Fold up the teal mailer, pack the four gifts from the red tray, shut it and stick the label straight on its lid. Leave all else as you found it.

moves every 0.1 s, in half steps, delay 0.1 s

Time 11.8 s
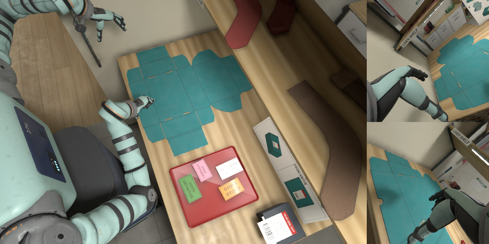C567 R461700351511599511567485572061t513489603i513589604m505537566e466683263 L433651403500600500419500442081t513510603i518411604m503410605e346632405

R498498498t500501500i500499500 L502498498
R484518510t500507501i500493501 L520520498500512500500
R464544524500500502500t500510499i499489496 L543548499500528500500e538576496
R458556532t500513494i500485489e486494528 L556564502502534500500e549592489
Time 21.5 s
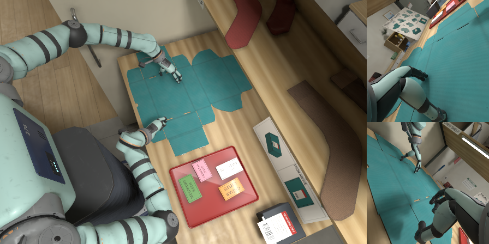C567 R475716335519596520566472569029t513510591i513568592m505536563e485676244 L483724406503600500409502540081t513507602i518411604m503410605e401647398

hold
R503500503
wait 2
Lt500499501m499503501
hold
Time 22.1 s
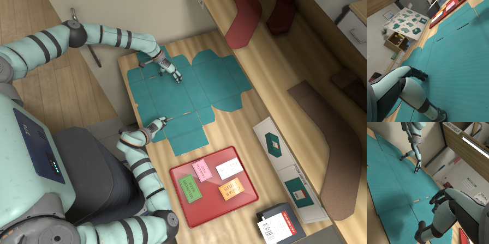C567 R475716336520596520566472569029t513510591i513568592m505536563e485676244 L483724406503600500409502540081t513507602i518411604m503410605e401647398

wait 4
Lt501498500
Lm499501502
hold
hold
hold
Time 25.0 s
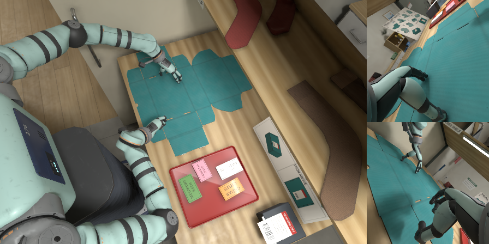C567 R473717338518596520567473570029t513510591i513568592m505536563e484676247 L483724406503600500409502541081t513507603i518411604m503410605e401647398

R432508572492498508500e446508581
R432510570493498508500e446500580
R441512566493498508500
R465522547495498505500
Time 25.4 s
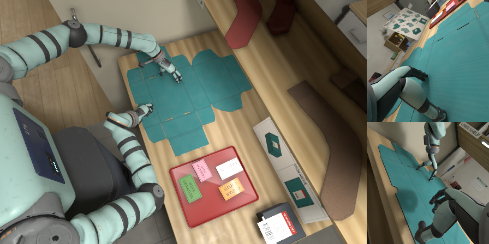C567 R457720354512598513567482572029t513510591i513568592m505536563e472678265 L483724406503600500409503541081t513507603i518411604m504410606e401647398

R487532525 Lm499501501
R503532512500498502500
R509526504
R506514501
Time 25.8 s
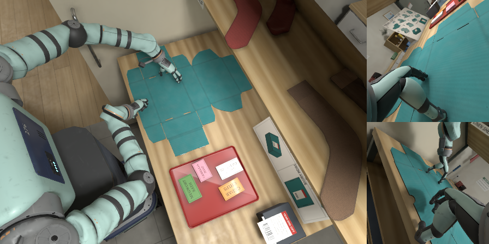C567 R452726361510599511567486573029t513510591i513568592m505536563e466677273 L483724406503600500409502540081t513507603i518411604m504410606e401647398

hold
hold
Rt501499500
Lm499502501
Rt501498500
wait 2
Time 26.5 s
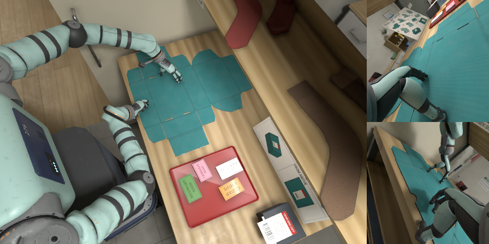C567 R452727361509599511566486573029t512511590i513568592m505536563e466677273 L483724406502600500409502540081t513507603i518411604m503410605e402647397

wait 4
Rt502498501
Lt502499500
Rt502497501
hold
R504506499t501497500
hold
hold
R506508501
R511508502500502500500
R513510501
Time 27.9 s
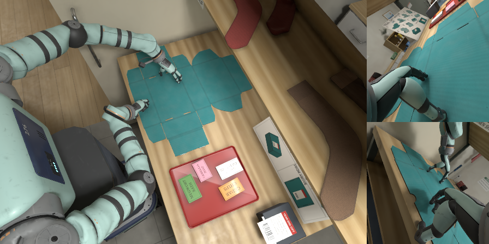C567 R453727361509599510566486573030t513509591i513568592m505536563e466677273 L483724406502600500409502541081t513507603i518411604m503410605e402647397

R515510503
R515512503
R515512503503500495500t500501500 Lm500502502
R512510499513502487500t499501500e505504493
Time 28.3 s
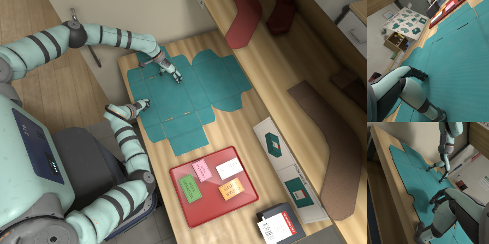C567 R454727361509599510567487573032t514508591i513568592m505536563e467676273 L483724406502600500409502541081t513507603i518411604m503410605e402647397

R510506498524502478500t499502500 Lm500503502
R508504498529500473500t498501500
R508504498529500473500t498501500 Lt503499500
R508502498529500473500t498502500 Lm500503501
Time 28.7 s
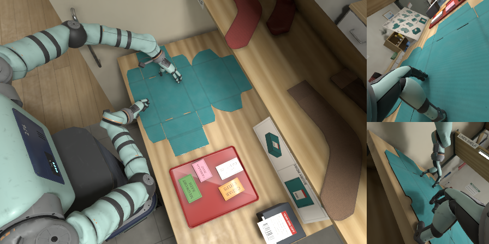C567 R454725361523594526564465569031t514509591i513568592m505536563e467678271 L483724406503600500409502540081t513507603i518411604m503410605e402647398

R508502498528500471500
R508500498529500473500e489508494
R510498498529500473500t498502499e489506496 Lm501504502
R512496497530500471500e487508497
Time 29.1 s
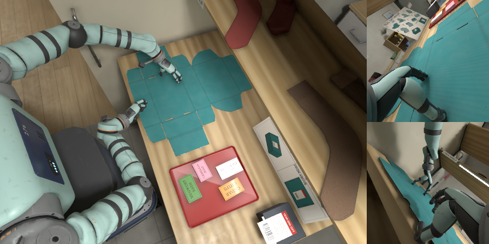C567 R454722361539581543555442560031t514509591i513568592m505536563e464681268 L483724406502600500409502540081t513507602i518411604m503409605e402647397

R515490501527500474500t497503499
R519480504517500484500 Lt503500501
R524472507t497503499 Lm501505502
R529468510502500498500
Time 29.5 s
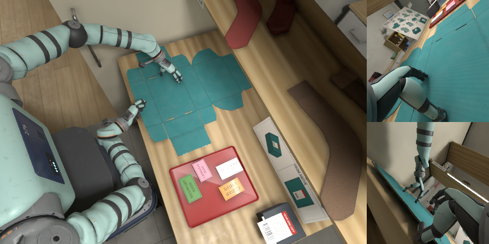C567 R455718361549569553547428551031t512509591i513568592m505536563e463682268 L483724406502600500408502540081t514506603i518411604m502409605e402647397

R532468514497500503500t499503499 Lt502500500m503506502
R537472519488502511500
R544478521482502518500t501503499e536470513 Lm504508502
R548486524478500521500t501503499
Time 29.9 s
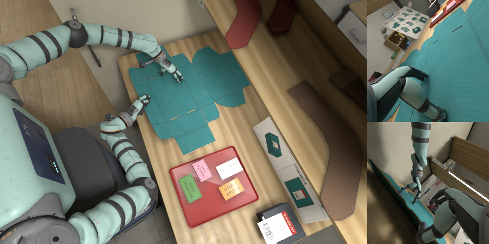C567 R461712363545575548551434555030t511510591i513568592m505536563e468679268 L484724406502600501408502540081t514506603i518411604m501407605e402647397

R552492523474500522500 Lm505509502
R559494526475500524500 Lm504510501
R561494527478500521500 Lm505510501
R563498525485500514500t500501500e529460518 Lm504511501
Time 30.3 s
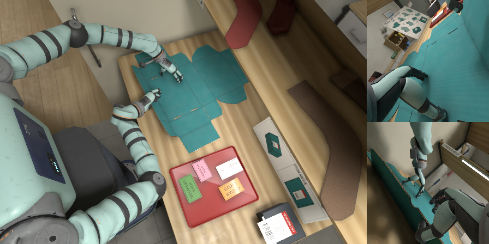C567 R471711368530589533561455566028t513511590i513568592m505536563e475672271 L484724406502600500408502540081t515507603i518411604m503408605e402647397

R560504520493500506500e522466516 Lm504511502
R542504513498500502500t499500500 Lt500499500
R522504497498500502500
R507502466498498502500t497500500 Lm501509503
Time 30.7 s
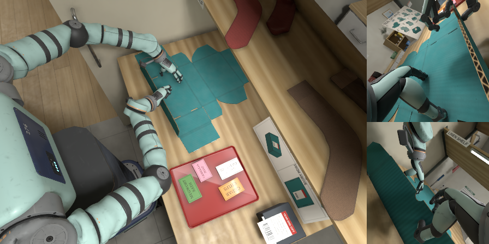C567 R480712371526592528563462568029t515511590i513568592m505536563e479666274 L484724406502600501408501540081t514506603i518411604m505411604e402647397

R498500437498496500500
R496500425496496501500
R494500426497498503500t497500500e527512439 Lt499500500
R492500428497498505500e524508441 Lm500507502
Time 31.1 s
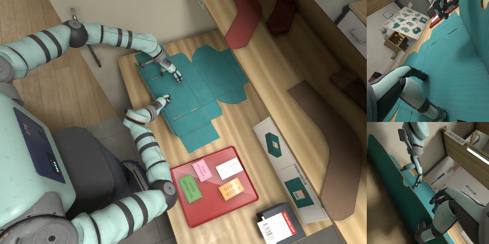C567 R479713358524593527562464570029t513511591i513568592m505536563e484669264 L484724406502600500408502540081t514506603i518411604m505412605e402647397

R491504430495500505500e518510443 Lm500507502
R494510436493502504500 Lm499506502
R495514440493504506500t501500500
R496516444493506506500
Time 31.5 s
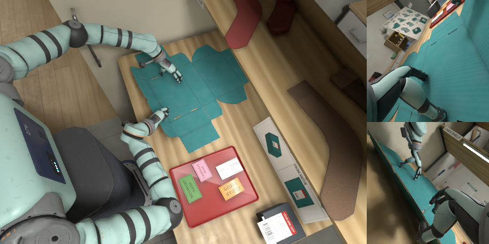C567 R477715344521595524563469571029t511511591i513568592m505536563e488671252 L484724406502600500408502540081t513506603i518411604m505412605e402647398

R497516451495506505500
R498508474497504503500t501500500 Lm499505503
hold
hold
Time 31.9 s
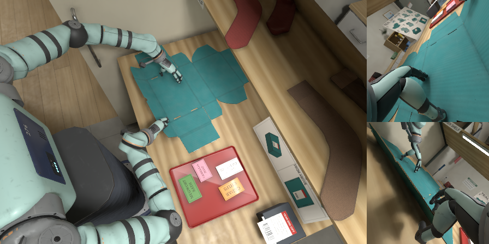C567 R477717335519596520566472570029t512510591i513568592m505536563e487674244 L484724406503600500408502540081t513506603i518411604m504412605e402647398

R500500502 Lm499504502
hold
hold
hold
Lt501500500m499503501
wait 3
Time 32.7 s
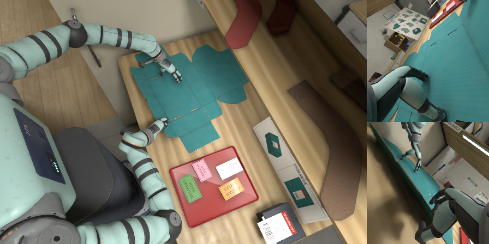C567 R477717335519596520566473570029t512510591i513568592m505536563e487674244 L484724406503600500409502540081t513506603i518411604m504411605e402647398

hold
Lm498502502e500522490
Le495538485
Le494544481
Le495546479
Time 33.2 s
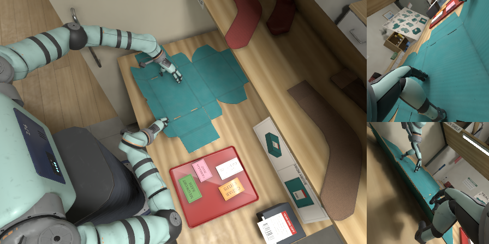C567 R477717335519596520566473570029t512510591i513568592m505536563e487674244 L483724406503600500409502541081t513506603i518411604m504411605e400650397

Le497546476
Lm499501501e500544473
L496518499501500506500t502500500e503544469
Le507542466
